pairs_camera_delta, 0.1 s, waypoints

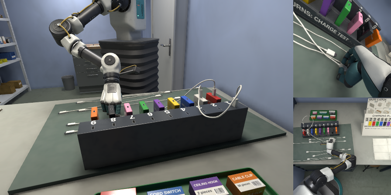R -114 81 681, 2 92 39, 11 38 -92, 4, tips 18 33 106, 19 59 108, 6 44 65, -10 41 59, -21 40 53. Base. Camera 347, -2 -92 -39

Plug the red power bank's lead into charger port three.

position x=+0 y=-8 z=-4 grip=-4 thumb thumb_x=+0 thumb_y=+7 thumb_z=-4 index index_x=+1 index_y=-8 index_z=-4 middle middle_x=+0 middle_y=+0 middle_z=-2 ring ring_x=-1 ring_y=+1 ring_z=-2 little little_x=+0 little_y=+0 little_z=-1 | base forward=+0 left=+0 turn_left=+0.0
